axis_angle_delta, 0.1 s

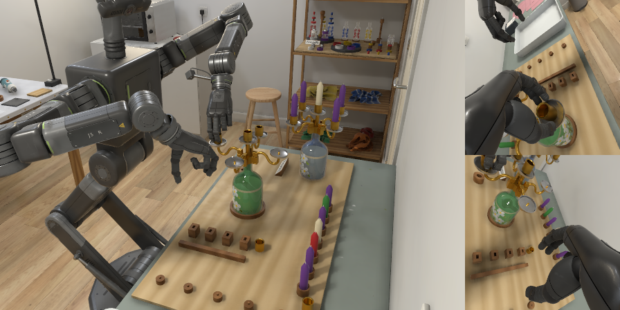R 400 -283 1053, 0 -1 -100, 64 77 -1, 64, tips 15 7 125, 24 86 126, 6 86 126, -10 41 66, -21 39 60. L 347 -8 1028, 5 0 -100, -23 97 -1, 35, tips 15 -22 125, 24 -72 126, 6 -72 126, -10 -40 66, -22 -39 59. Base. Camera 805 -1046 1571, -32 82 -48, 93 36 -2

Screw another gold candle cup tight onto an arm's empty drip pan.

right position: 0.0 0.0 0.0; rotation: -0.01 -1.00 0.07 0.1; gripper: 6.5; thumb: 0.0 0.0 0.0; index: 0.0 0.0 0.0; middle: 0.0 0.0 0.0; ring: 0.0 0.0 0.0; little: 0.0 0.0 0.0
left position: -0.1 0.0 0.0; rotation: -0.05 0.02 1.00 17.5; thumb: 0.0 0.0 0.0; index: 0.0 0.0 0.0; middle: 0.0 -0.1 0.0; ring: 0.0 0.0 0.0; little: 0.1 0.0 0.1
base: 0.0 0.0 0.0
